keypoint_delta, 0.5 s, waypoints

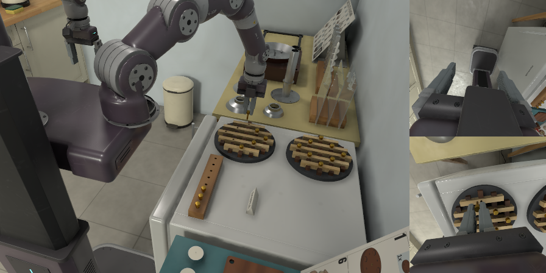R 180 615 942, -1 100 -1, 97 1 -26, 12. L -395 473 1006, 0 100 0, 96 0 -27, 94. Base. Camera 704, 2 62 79, 100 -3 0

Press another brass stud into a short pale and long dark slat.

R504506492514500499490499505 L500500499499499500499499500 B500500500
